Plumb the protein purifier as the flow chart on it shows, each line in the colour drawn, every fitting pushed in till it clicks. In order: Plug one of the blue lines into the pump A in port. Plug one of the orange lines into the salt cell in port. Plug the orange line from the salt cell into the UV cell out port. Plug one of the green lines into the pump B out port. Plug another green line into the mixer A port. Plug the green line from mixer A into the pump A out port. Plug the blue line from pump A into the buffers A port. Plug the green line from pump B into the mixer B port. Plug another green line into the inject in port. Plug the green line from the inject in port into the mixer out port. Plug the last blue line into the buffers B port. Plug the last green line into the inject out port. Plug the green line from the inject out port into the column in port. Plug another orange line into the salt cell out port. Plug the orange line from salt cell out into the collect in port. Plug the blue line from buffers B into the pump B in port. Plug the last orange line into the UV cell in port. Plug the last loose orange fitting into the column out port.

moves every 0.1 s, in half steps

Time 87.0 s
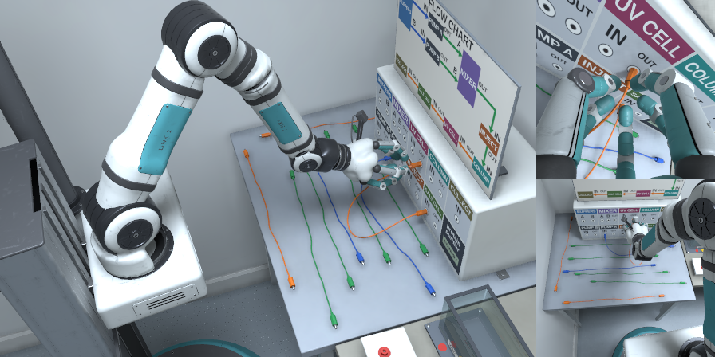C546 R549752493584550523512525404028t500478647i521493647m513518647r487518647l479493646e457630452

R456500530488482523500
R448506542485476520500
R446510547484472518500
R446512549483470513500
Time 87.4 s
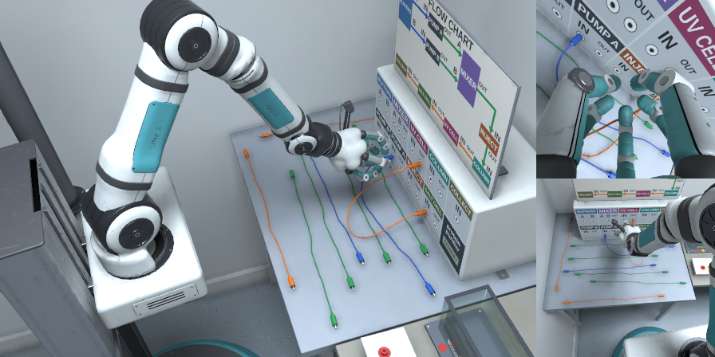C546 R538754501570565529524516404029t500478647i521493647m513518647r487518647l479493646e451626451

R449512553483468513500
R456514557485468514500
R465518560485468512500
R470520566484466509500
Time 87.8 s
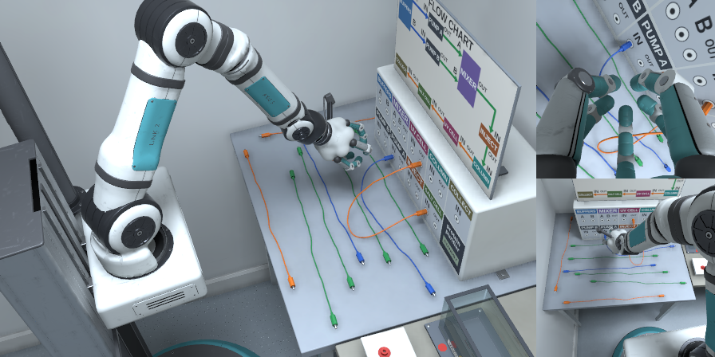C546 R528758515556575535546508411029t500478647i521493647m513518647r487518647l479493646e449627455

R477520570484466509500
R480522573486466510500t500502500i498501500m499499500r501498500l501500500
R481522576487466508500t500503499i496501499m498497499r502497499l503501499
R481522576485466506500t500508497i489503495m493491495r506491495l510503496
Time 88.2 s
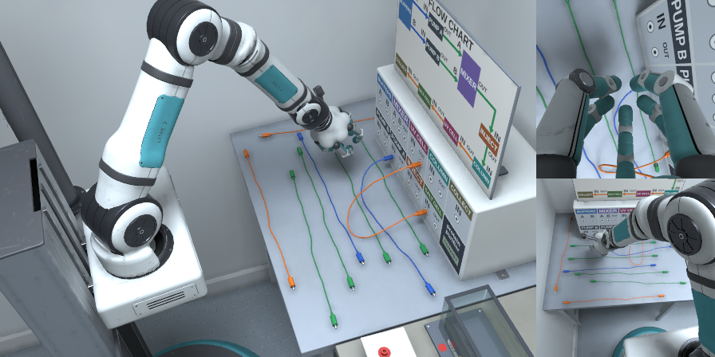C546 R523764531541583539567502425026t500479647i520494647m512517647r488517647l480493646e452632462

R487522576485466506500t500501500i499500500m500499500r500499500l500500501
R496522577485466506500m501501501r499502501l499500501
R506522576486466504500
R513524574486466504500r499502501
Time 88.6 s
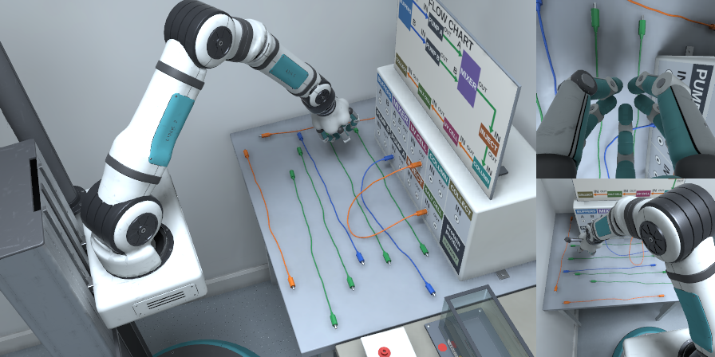C546 R522770548528589537584497445022t500481646i518494646m511515646r489515646l482494646e456641472

R520526574489464503500
R523526571489464501500i501500500
R525526559487466500500
R527526545487468502500
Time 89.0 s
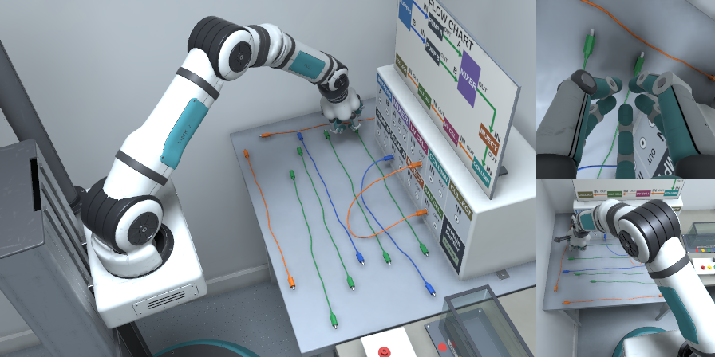C546 R527776563517593533595494470023t500480646i519494647m512516646r488516646l481494646e462656481

R530524525487472502500
R530522504487476502500
R521514492489484501500
R513508492494490500500
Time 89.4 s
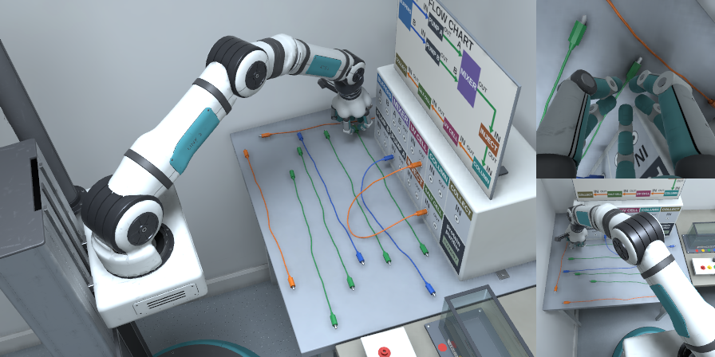C546 R532782566510596526599493488023t500480646i519494646m512516646r488516646l481494646e467669484

R506502494
hold
hold
hold
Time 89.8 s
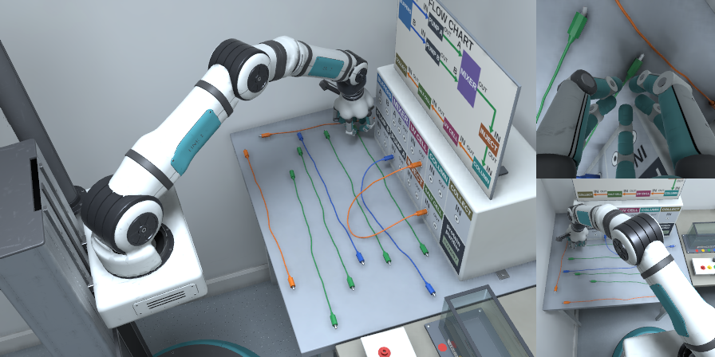C546 R533782565509596525599493490023t500480646i519494647m512516646r488516646l481494646e468670484

R499510516496496492500
R497524533494494485500
R496530530495496490500
R501524517
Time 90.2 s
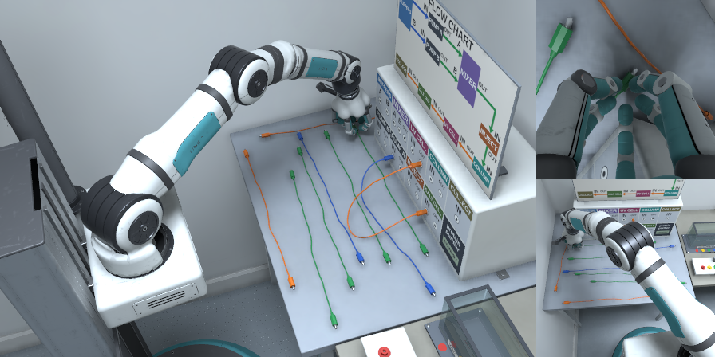C546 R533788571515596522599487494023t500480646i519494646m512516646r488516646l481494646e467677488

R503520505
R503514499
R501510498
R500506500
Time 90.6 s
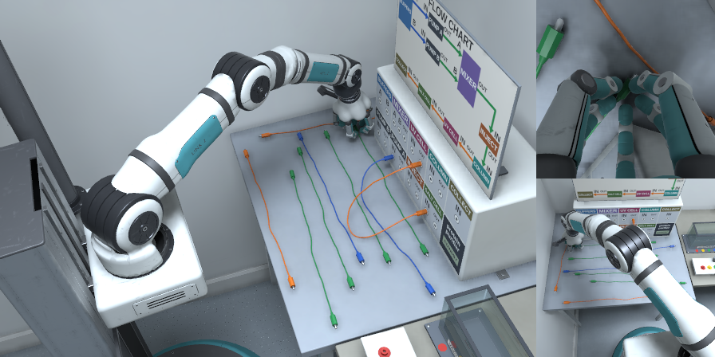C546 R534791572515596522599486493023t500480646i518495646m512516646r488516646l481494646e467681489

R497506501
R496504505
R494504506
R494504504502498501500t500502500m499499500r501499500l501500500
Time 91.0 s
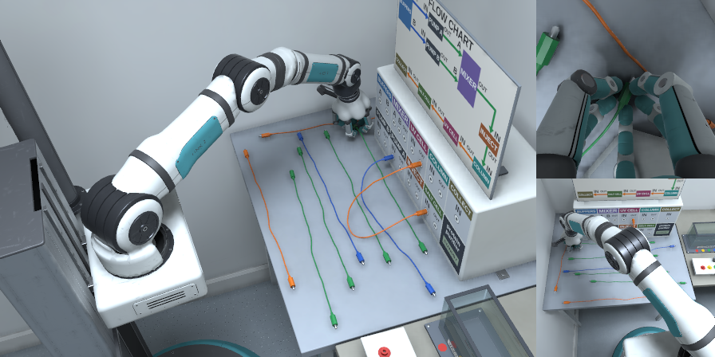C546 R534791574515596523599486494023t500480646i518496646m512516646r488516646l481494646e467683490

R496502501514496503500t500501500
R497500495525494506500t500504498i495500498m497496497r503495497l505501498
R501500492529494508500t500504497i493501497m496494496r504494496l506502497
R501498490529494508500t500505498i493502497m496495497r504494497
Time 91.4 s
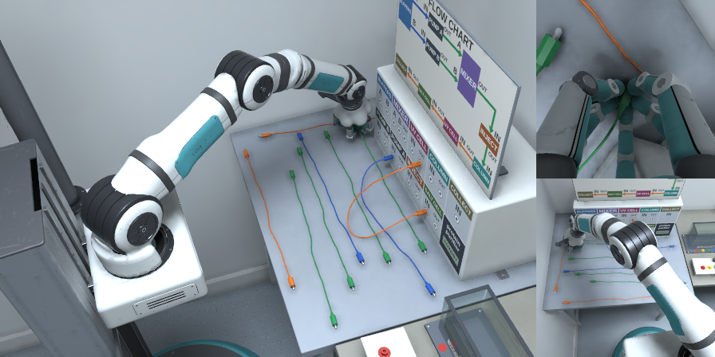C546 R534792574509591540600492496015t500484644i516495645m508511644r491513645l485495644e469679487

R499494491529494508500t500504498i492502496m496495497r504494496l507502496
R501488492525496506500t500501500i495502498m499498500r502496499l503501499
R500488494516496503500t500503499i494502497m497496498r503495497l506502497
R499490496i497501499l505503498
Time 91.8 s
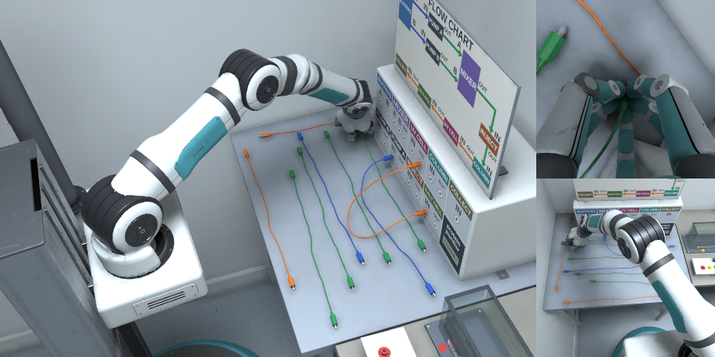C546 R534790573505585553600496498010t500486644i513496644m507510643r492511644l487495644e472676483

R497486497504498501500
R495480496508500503500
R494470494512498502500i497501498r502497498
R492466493516496503500t500502499i499500499m498498498r501498499l503502498
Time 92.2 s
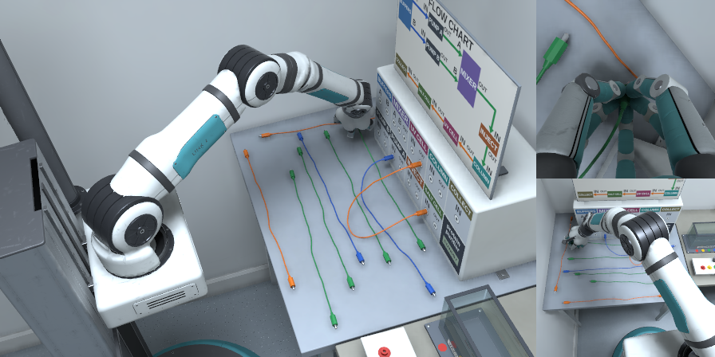C546 R533785573503581559600497499010t500486644i513496644m507510643r493511644l487495644e472672481

R496474494t500500499i501500500m499499499r500499500l501502499
hold
hold
hold
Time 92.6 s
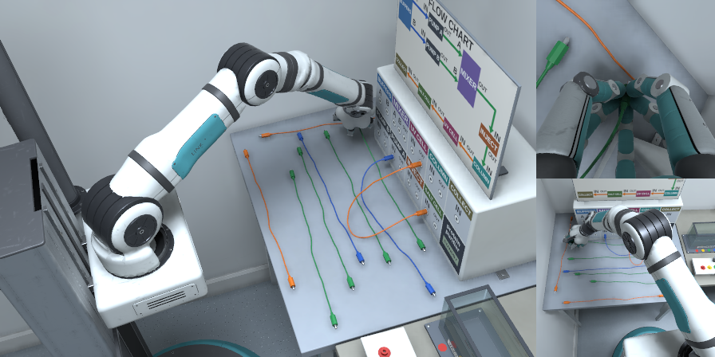C546 R532784573502579561600498500011t500486644i514495644m508510644r492511644l487495644e473670480

R495496496500504500500t500503499i497501499m497497498r502497498l504502498
R494494494497510501500t500507496i490503495m493491493r506491494l511504493
R491488491496518501500t500511494i485505491m489487489r509486490l516506489
R487484487496526499500
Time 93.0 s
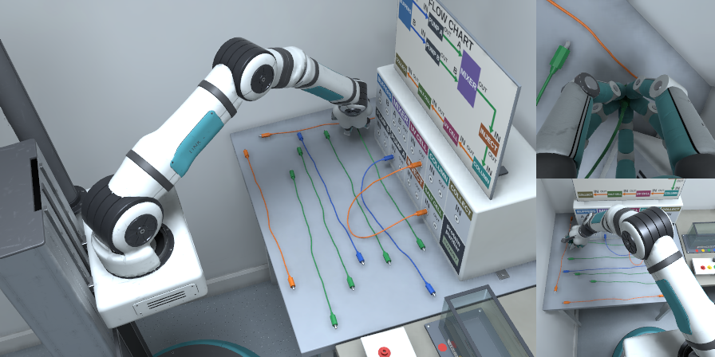C546 R531782571508581559599498490008t500488643i512496644m507509643r493510643l488496643e471667480

R484482484495532496500t500510494
R482482479495534496500t500511493i486505490m489486488r509487489l516506488
R482484471497536497500t500512492i484505489m488484486r510485488l518507487
R484486467499536497500t500514492i483505488m487483485r511484487l519507486
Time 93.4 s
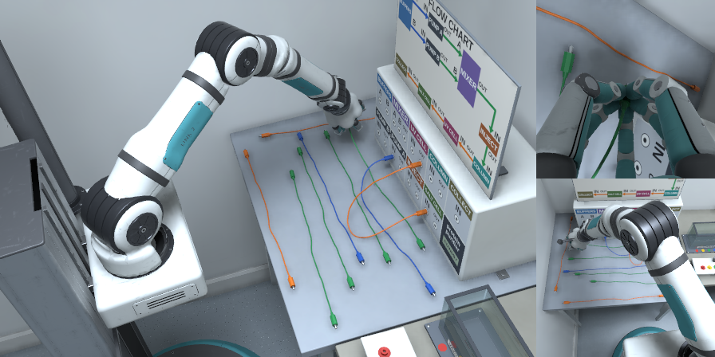C546 R528779566524582552593496464007t500488643i512496643m507509643r494509643l489496643e464658480

R485486463499536496500t500515490i481506486m486482483r512483485l521508484
R485488461499534496500i480506485m486481482r513482484l522508483
R490492467501526496500t500515489
R495496477501518496500
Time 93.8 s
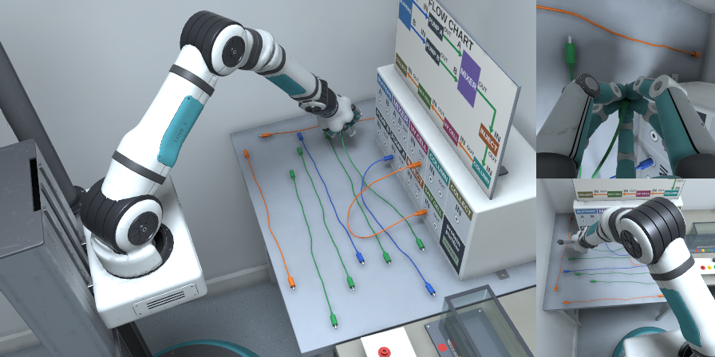C546 R527777560538581546583493444007t500488643i511496643m507509642r494510643l489496643e459651479

R497500482501512496500m485481482r512482485
R497500484502512494500
R497496482504512495500
R497496478504516493500
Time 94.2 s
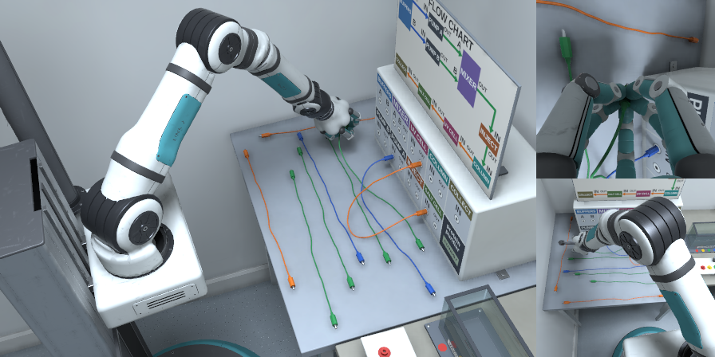C546 R527777557544579543577491436007t500488643i511496643m507509642r494509643l489496643e457649479

R503498467507524492500
R505504460508530490500
R507504460510534489500
R506508462513534487500t500515490i481506486m485481481l521508484
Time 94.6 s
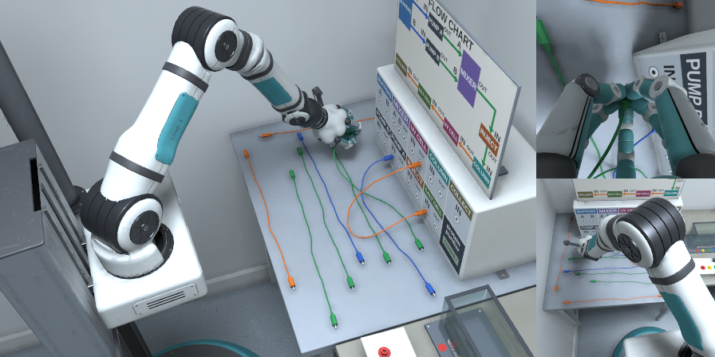C546 R529777549560572536559491420007t500488643i511496643m507509642r494509643l489496643e455648480

R509512465513532485500
R513516468515530486500
R516516472518528485500
R515518473518526483500
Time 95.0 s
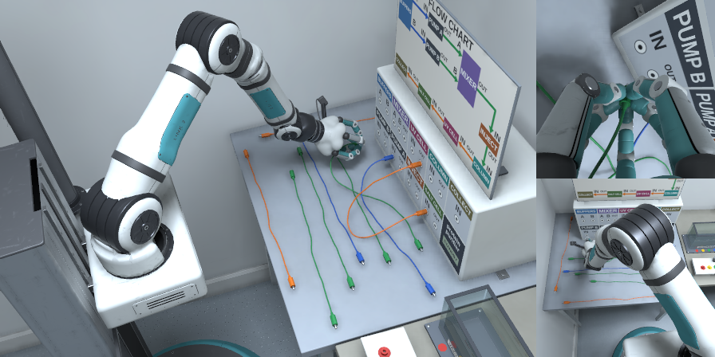C546 R532781543574561529539497408007t500488643i511496643m506509642r494509643l489496643e456653483

R515514482521524482500
R515510488523522482500
R515508494523520480500
R517504499525518481500
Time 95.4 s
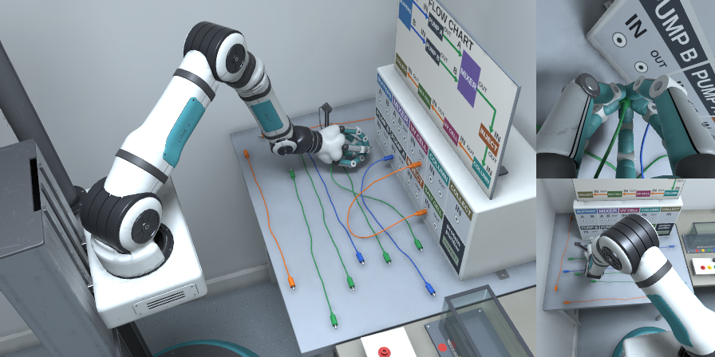C546 R536783541586545525524509403007t500488643i511496643m506509642r494509643l489496643e457662488

R516504501528516480500
R516502503528514480500
R512502502525510483500
R510500501521508486500
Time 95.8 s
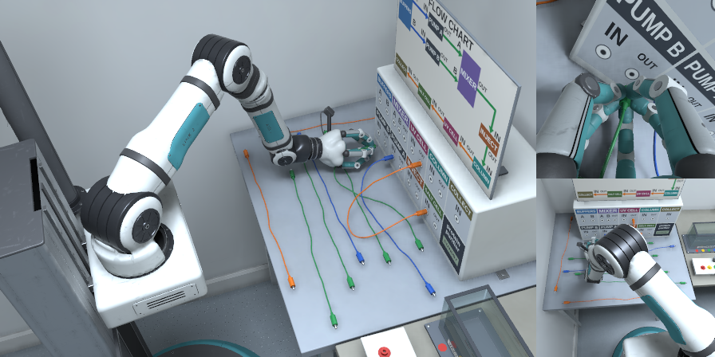C546 R540784542593528524517525405007t500488643i511496643m506509642r494509643l489496643e458671492

R508500501516506489500i482506488m485480481
R504500499509502492500
R501498496503500497500
hold
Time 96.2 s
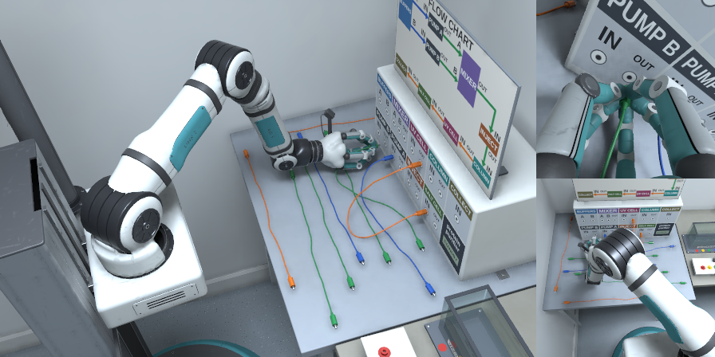C546 R541784542594523524516530406007t500488643i511496643m506509642r494509643l489496643e459676494

R499498497
hold
hold
hold
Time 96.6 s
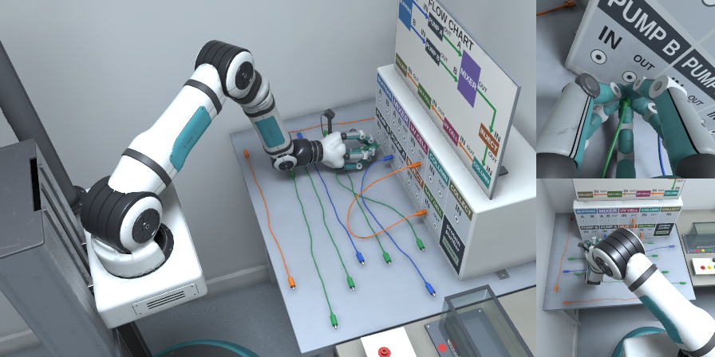C546 R541784542594523524517530406007t500488643i511496643m506509642r494509643l489496643e459676494

hold
R509496499500498500500i482506487m484480480l521509484
R516496501500496500500
R518496502
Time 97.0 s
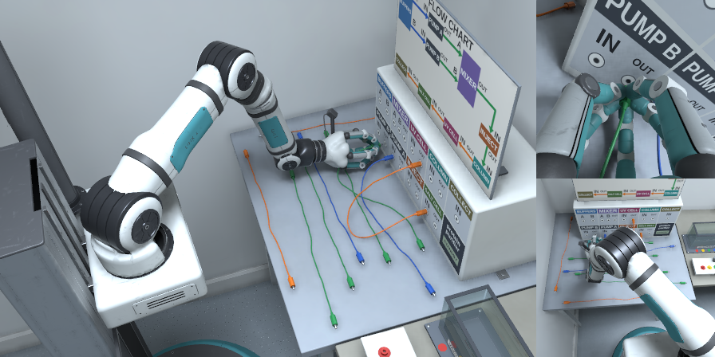C546 R543784542594523525518530406007t500488643i511496643m506509642r494509643l489496643e460676493

R512496502502498501500
R508498501
R508498501
hold
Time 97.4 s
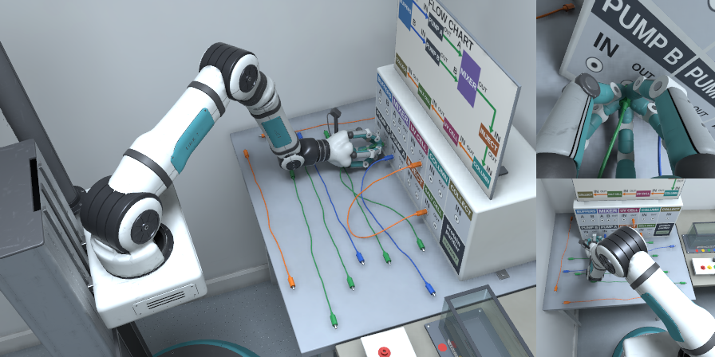C546 R545784543594523526518531407007t500488643i511496643m506509642r494509643l489496643e461676492

hold
hold
R503498499501498498500
R504498499501498496500t500522483i473508478m480473469r517475476l530511474
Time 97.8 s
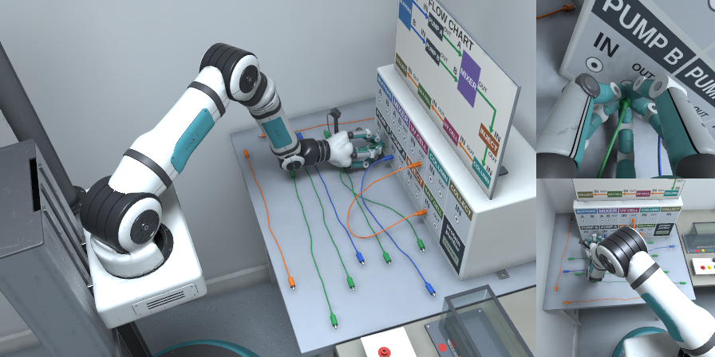C546 R545784543594522526519530407007t500488643i511496643m506509642r494509643l489496643e462677492

R504498499502498494500t500524481i471509476m479472466r518474473l531512471
R506498500502498494500i471509475m479472465r519473472l532512470
R510498501
R512498502
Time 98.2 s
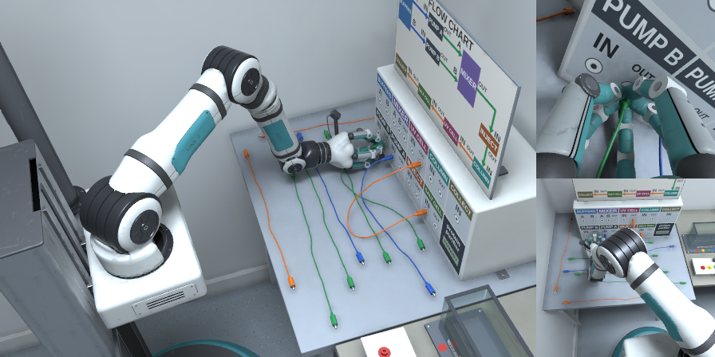C546 R546784543594519528521531407006t500489642i511496643m506508641r494509642l489496642e462679492

R514498503
R516498503
R516498503
R518500504
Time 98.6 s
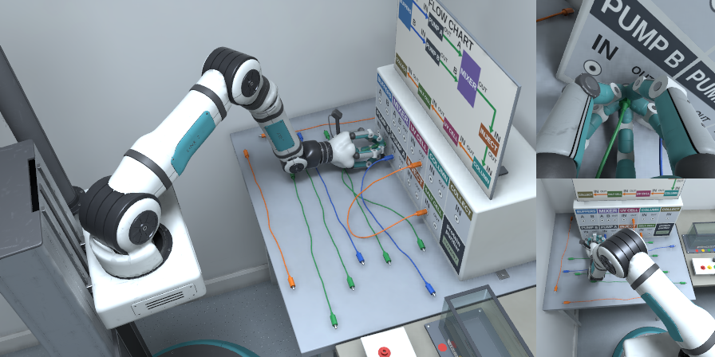C546 R547784543594519528521531407006t500489642i511497643m506508641r494509642l489496642e463679492

R520500504t500523482i468510470m481473472r520473470l532511470
hold
R520502504
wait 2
R510500501
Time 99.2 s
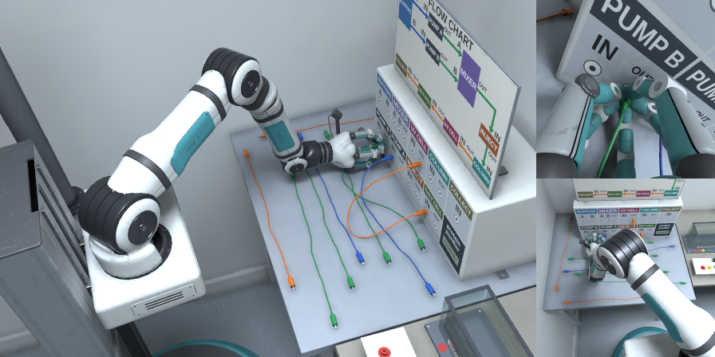C546 R547784543594519528521531407006t500489642i511496643m506508641r494509642l489496642e463680492

R503498499500500500500t500518487i474508478m484479479r515478479l526509479
R501498498t500507496i490503494m494492494r506492494l510503494
R501498498t500499500i500501500m500499500r501500500l501500500
R501498498i501500500m500501500r500501500l500500499
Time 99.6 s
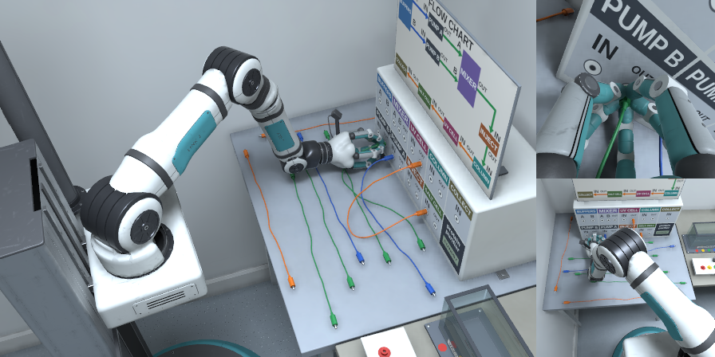C546 R547784543594519528521530407008t500487643i512496643m507509642r493510643l489495643e463679492

R501498498t500500499l500500499
R499498497t500500499i500500499m500500499r500500499l500500499
R497498497t500499499i500500499m500500499r500500499l499500499
R493498496i500500499
R487498496m500500499
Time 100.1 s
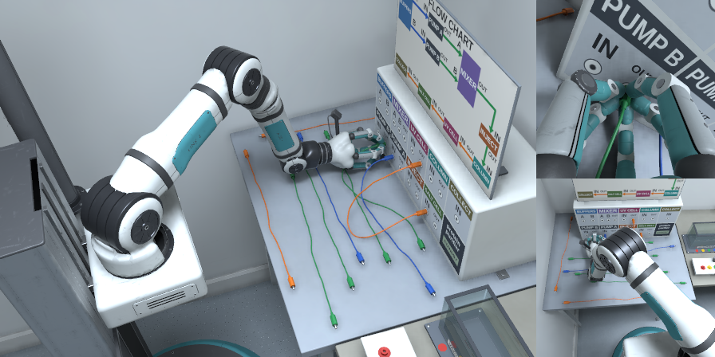C546 R546784543594519528521530407012t500485642i514495643m508510642r493511642l487495642e463679492

R481496494
R479494493
R483494494499500504500t500501500
R489492494495502509500t500498502i503499502m502503502r497503502l497499502
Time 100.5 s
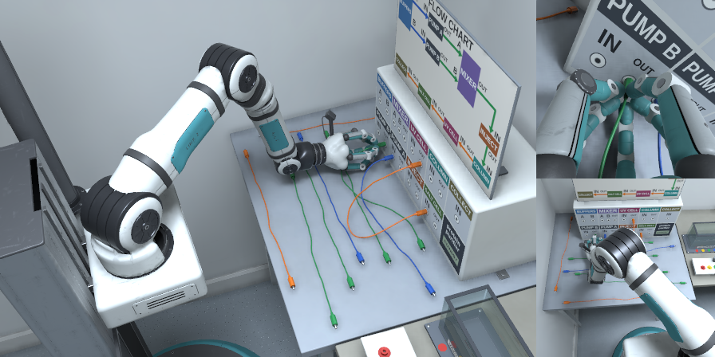C546 R542784542594520528521530407011t500485642i514496643m508510641r493511642l487495642e461677493

R489488494492504518500t500495503i505498503m503505504r496505503l495499503
R483484494489504526500t500494503i506498503m504506504r495506504l494499504
R478480495490504530500t500495502i505498502m503505503l495499503
R477480494491502535500t500497502m502503502r498503502
